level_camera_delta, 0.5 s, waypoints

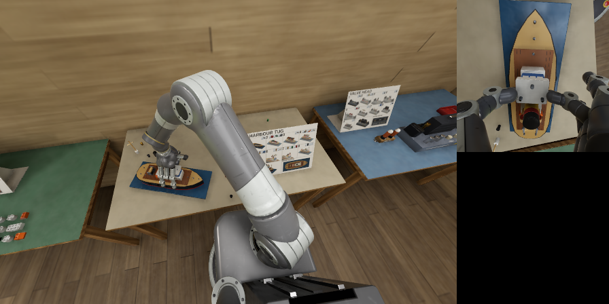R -291 775 425, 0 100 0, -17 0 -99, 46, tips 0 -37 159, 30 95 176, 0 32 160, -30 95 177. Base. Camera 926, 0 82 57, 100 0 0

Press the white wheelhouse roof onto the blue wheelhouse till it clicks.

R500503500500500500498t500499501m500500500r500500500 B500500500
